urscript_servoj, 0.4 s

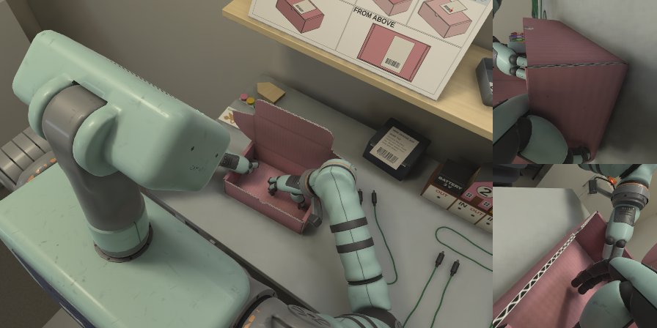R joints 35 27 -33 110 90 -97 -11, 406 -44 823, 9 0 -100, -5 100 0, 64, tips 13 1 104, 18 77 105, 4 78 105. L joints 13 28 -30 127 38 -71 -25, 432 100 825, 66 13 -74, -20 98 -1, 6, tips 10 -30 104, 17 -47 104, 4 -49 105. Torso joints 233. Base. Camera -15 -226 1653, 45 32 -83, 59 -81 0
servoj([0.6025, 0.4748, -0.5700, 1.9156, 1.5687, -1.6915, -0.1926]) # right
rq_move(54) # right
set_thumb([0.013, 0.001, 0.104]) # right
set_index([0.018, 0.077, 0.105]) # right
set_middle([0.004, 0.078, 0.105]) # right
servoj([0.2209, 0.4876, -0.5248, 2.2148, 0.6640, -1.2314, -0.4408]) # left
rq_move(236) # left
set_thumb([0.010, -0.030, 0.104]) # left
set_index([0.017, -0.047, 0.104]) # left
set_middle([0.004, -0.049, 0.105]) # left
set_torso([0.233])
set_base([0.000, 0.000, 0.0000])

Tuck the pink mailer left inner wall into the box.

servoj([0.5575, 0.4631, -0.5609, 1.9326, 1.4859, -1.6442, -0.2864]) # right
rq_move(53) # right
servoj([0.2308, 0.4884, -0.5200, 2.2243, 0.6736, -1.2505, -0.4304]) # left
rq_move(255) # left
set_thumb([0.010, -0.031, 0.104]) # left
set_index([0.017, -0.046, 0.104]) # left
set_middle([0.004, -0.048, 0.105]) # left
